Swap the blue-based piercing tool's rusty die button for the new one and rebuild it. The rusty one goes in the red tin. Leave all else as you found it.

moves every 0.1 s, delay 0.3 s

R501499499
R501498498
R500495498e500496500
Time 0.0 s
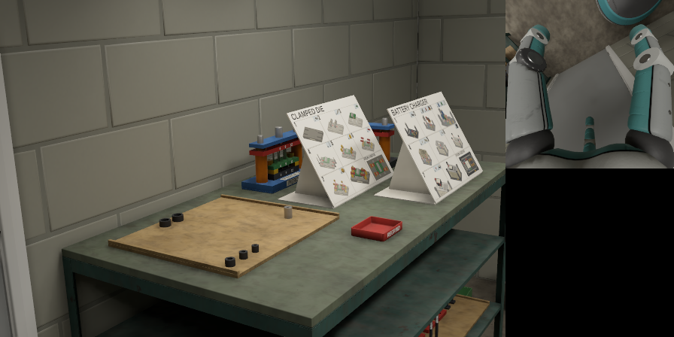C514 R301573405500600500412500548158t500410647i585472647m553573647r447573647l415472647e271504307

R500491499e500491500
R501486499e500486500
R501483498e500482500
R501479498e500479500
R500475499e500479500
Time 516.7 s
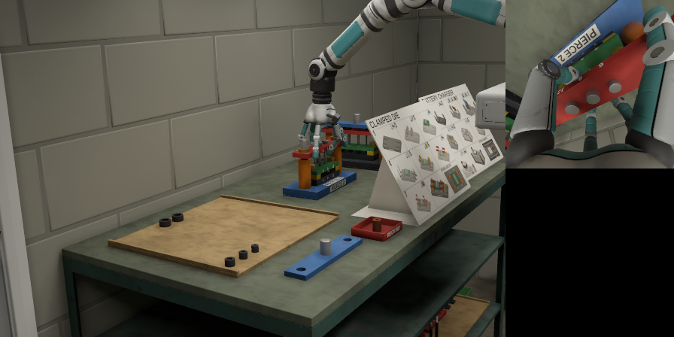C514 R544608739496600502416495555049t500470645i599465638m518529646r483529647l401465638e608491675

hold
R501500499t500507497i498502501m496493497r504492497l501502501
Rt500499500i500500501m500499500r500499500l500500501
Ri501500500m501501500r499501500l500501500
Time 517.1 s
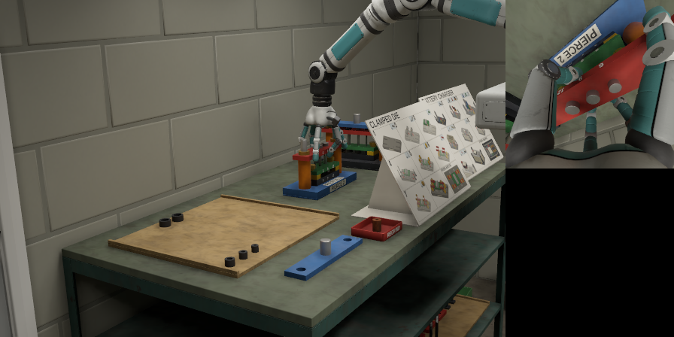C514 R544610739496600503417495555049t500470645i599465638m518529646r483529647l401465638e607492676

Rl500501500
Rt500499500i501501499m501501500r499501500l500501500
Rt500499500m501501500l500501500
Rt500495500i500501500m504503500r496504500l499501500
Rt500491500i505501498m507506499r492507499l493500496
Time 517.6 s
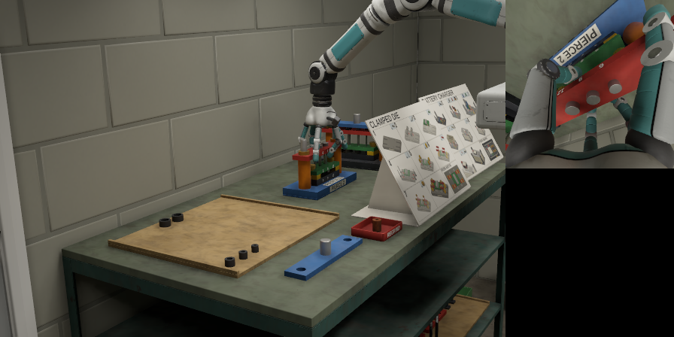C514 R544610739496600503416495555053t500468645i599464638m518531647r483531647l401464638e607492676

Rt500488501i511500493m508507500r490508500l492501496
Rt500487501i510501493m508508500r491508500l488500492
Rt500490501i509501493l491501494
Ri507500494l491500492
Rl494500494
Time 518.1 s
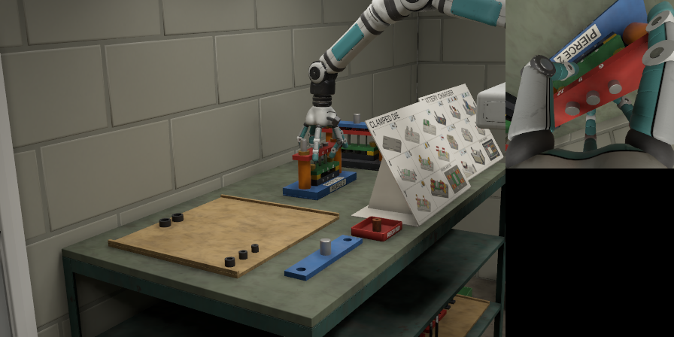C514 R544610739496600503416495555069t500459646i604464635m524536646r476536647l395464635e607492676

Ri504499497l494499493
R502498500i500499500l495499495
R503497499i498499502
R503497498l500499499
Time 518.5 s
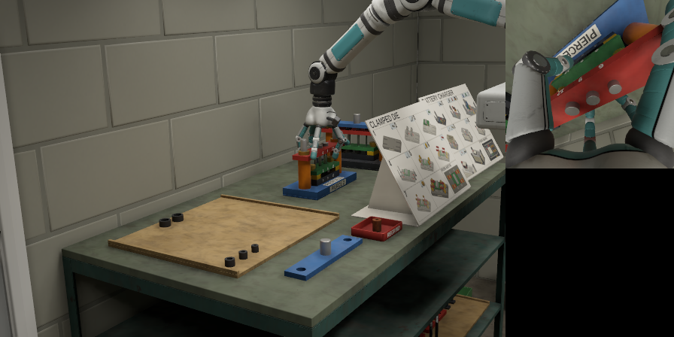C514 R544610739496600503416495555085t500450647i614464628m529541647r471541647l386464628e607492676

Rl504500504
hold
R501499500l503500503
hold
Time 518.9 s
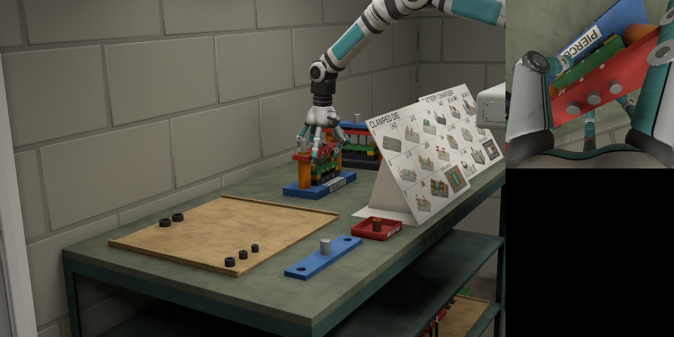C514 R545610739496600503416495555085t500449647i614463628m529541647r471541647l382463625e607491676

hold
hold
hold
R501499500
hold
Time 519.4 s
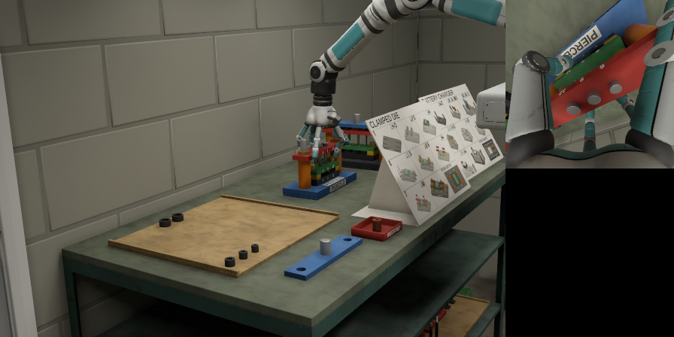C514 R545610739496600502416495555085t500449647i613463629m529541647r471541647l387463629e607491676

hold
R501494499504500506500t500501500m500499500r500499500
R500489499508501511500
R500486498509501513500
R499487498508500513500
R497488500506500509500
R496491503503500504500
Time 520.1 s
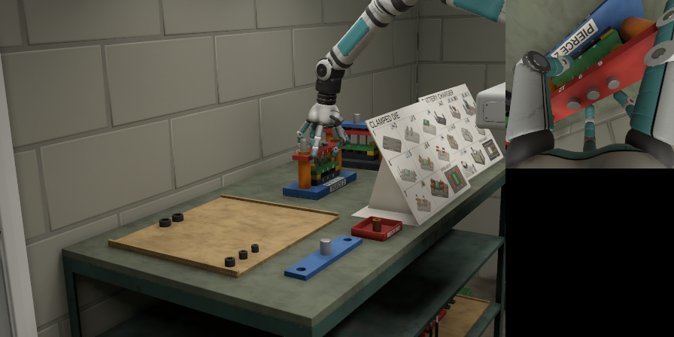C514 R544607739485598510418482555085t500450647i613463629m529541647r471541647l387463629e609485674

R494495504501500502500
R493497505501500502500
R493497505
R492497506501500502500
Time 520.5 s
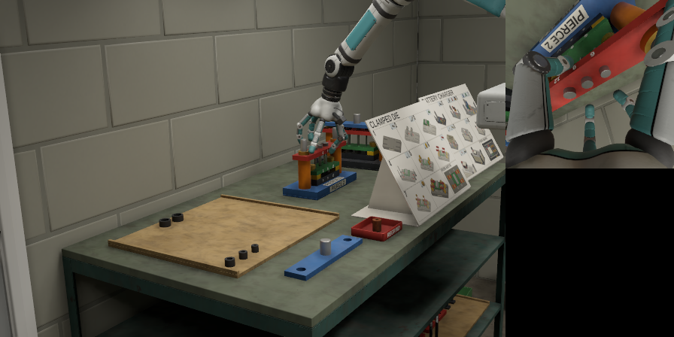C514 R542603740474595517421469553084t500450647i613463629m529540647r471541647l387463629e612478672

R491498506502500502500
R491498507502500502500t500506499
R491498507t500509499
R490499508502500503500t500512499l499500499
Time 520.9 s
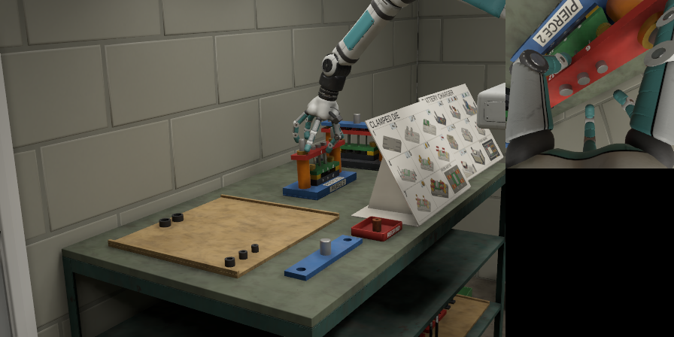C514 R539602742473594518421467553088t500445647i613463629m529540647r471541647l387463629e612479672

R488499509t500517499l499500499
R486498510503500504500t500520499
R484498512504500505500t500524499l501502501
R482498513t500528498i500503501l502504502
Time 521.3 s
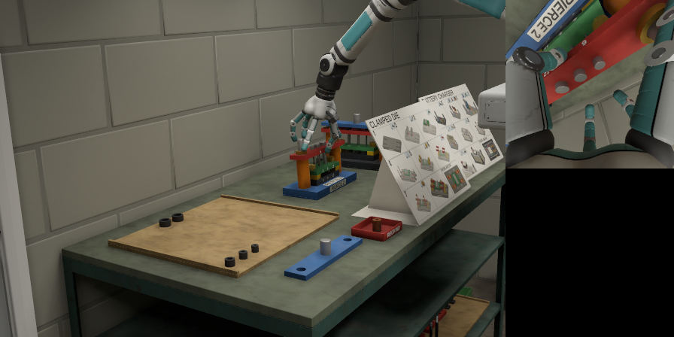C514 R537601743472594518422467553093t500437647i613462628m529540647r471541647l386462627e611481673

R480498515504500505500t500532497l503505504
R477497517505500506500t500537496l501505503
R475497518505500507500t500541495i499505502
R472497520t500545493i499506502l503507505
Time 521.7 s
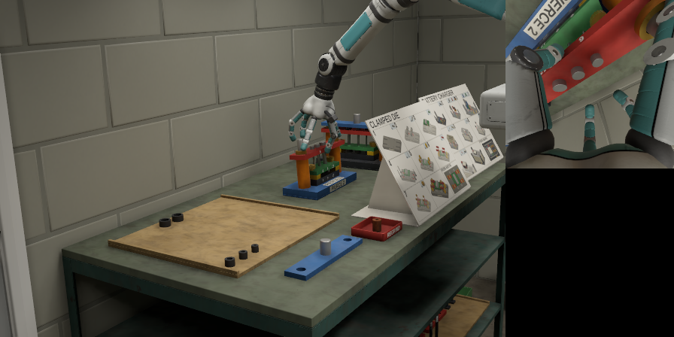C514 R536601744472594518422467553096t500432647i613459627m529540647r471541647l386459626e610483673

R472498520506500507500t500548492i499507502
R474497518506499508500t500548491i500508502l503508505
R476496517t500548490i502507500l505509507
R477496517506500508500t500547489i503507500l505509507
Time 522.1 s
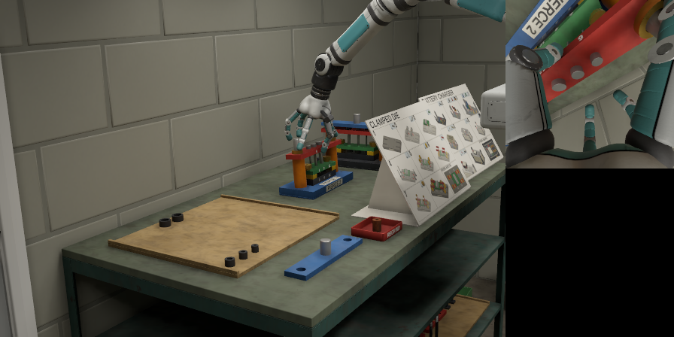C514 R533601746471594519423465553096t500432647i613459627m529540647r471541647l385458626e609486674

R476496517506500508500l506509507
R475495517506499508500i499505502l505507505
R474495518i495504505
R475495517505500508500i495504506l506505506
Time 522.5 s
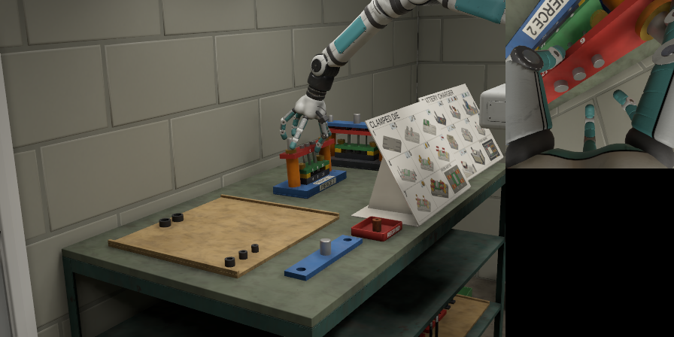C514 R529601749469593521423463552094t500436646i617464626m529540647r471541647l385464628e608489675

R476495517506500508500l507504506
R476495516i495503505
R475495517506500508500i494503506l507503507
R474495518i493502506l508503507
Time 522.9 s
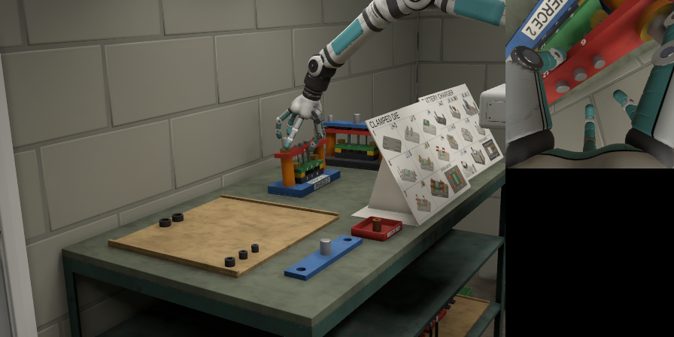C514 R525601752466592522424460551093t500437646i616466627m529540647r471541647l386466628e607492676

R474495518506500508500i493502506
R475495517i493501506l506502506
R476495517505500508500i494500505
R476495516506500508500i494500505l506501505
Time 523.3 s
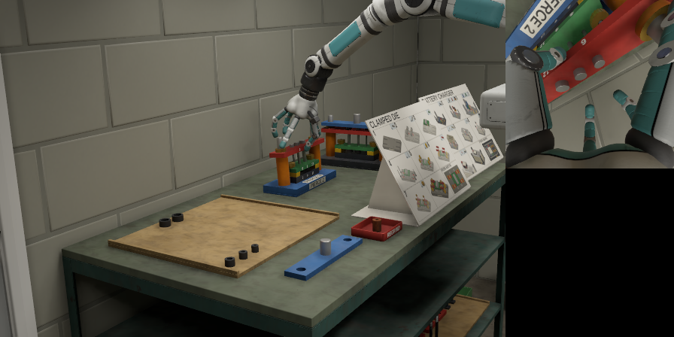C514 R522600754465591524425458551093t500437646i614466629m529540647r471541647l387465629e606496676

R476495517506499509500l506501505
R475495518506499509500
R475495518t500545489i496500503
R475495517506500508500i497500503l505501504
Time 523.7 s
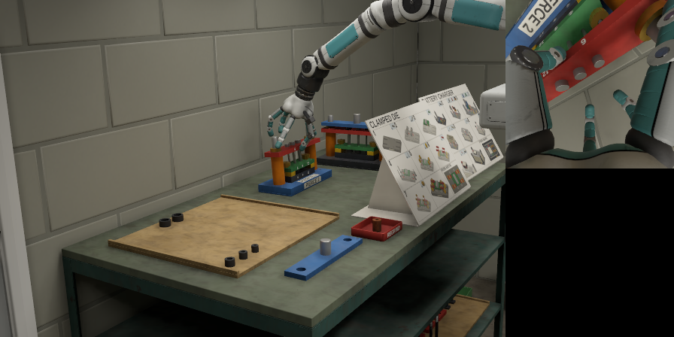C514 R518600756463590525426456550093t500436646i612464630m529540647r471541647l387464630e605499676

R475495517506499509500i497500502
R476495517506499509500
R476495517506500508500i498500502
R475495517507500508500l504500503
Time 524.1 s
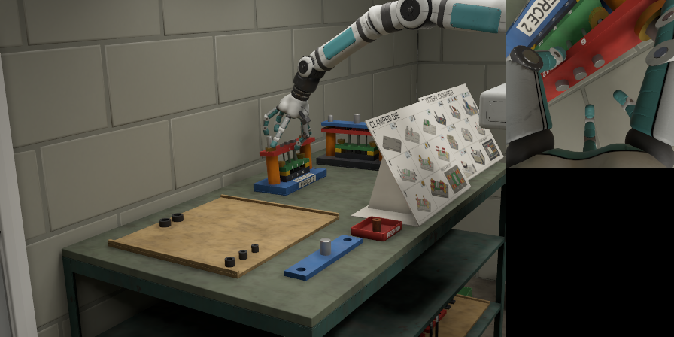C514 R515600759461588526427453550093t500436646i611464631m529540647r471541647l388464630e604504677

R475495517507499509500i499500501
R475495517506499509500i499501501
R475495517506500509500i502500498
R475495517i502500499
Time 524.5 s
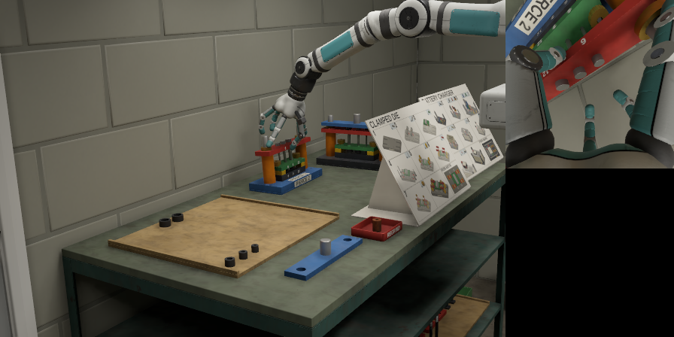C514 R511599761460587528428451549094t500436646i611463631m529540647r471541647l389464631e603509678

R475495517506500509500t500546489
R476495516507499509500i502499497
Ri501500499
hold
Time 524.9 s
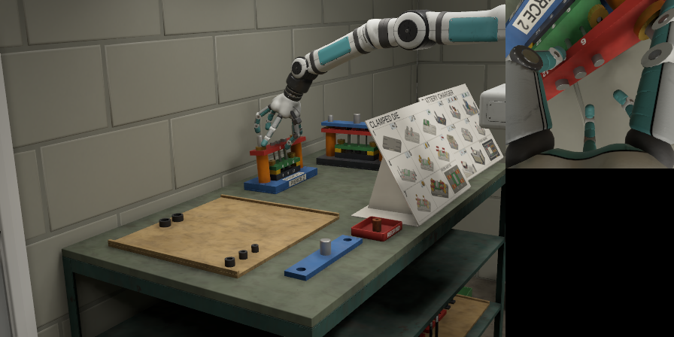C514 R507599764458586528429449548094t500436646i611464631m529540647r471541647l389464631e603517678

Ri501500500l502500502
hold
Rt500540491m504505500r496505500l501500501
R488495508t500537493m506508500r494508500l500499500
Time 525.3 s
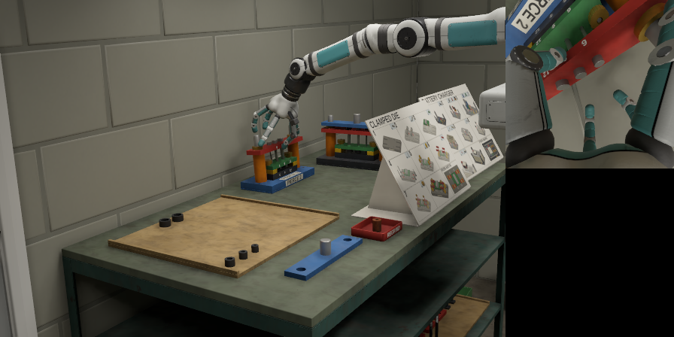C514 R506599765456585530429447547093t500437646i613464629m529540647r471541647l389464631e602522678

R493496504t500534494m507510500r493510500l499500499
R500497500504500507500t500533494
R507496495
R512494492t500527495l498499498
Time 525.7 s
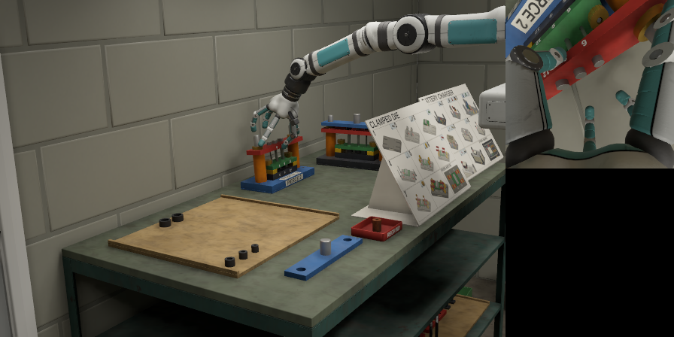C514 R506599765456584530430446547101t500438646i612464630m533546647r467546647l389463630e602519678

R516491489t500519497
R515485490t500508499
R512479493t500489504l497499497
R507478496t500475505
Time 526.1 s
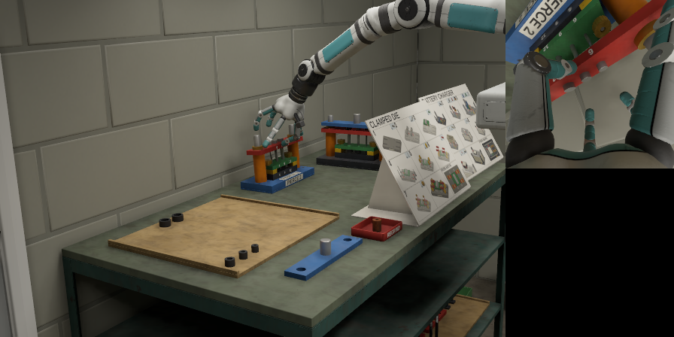C514 R510598762452582532432442545093t500462643i612464630m537551647r463551647l390464632e604503677

R504483498t500475503
R503490499t500483501
hold
Rt500497500
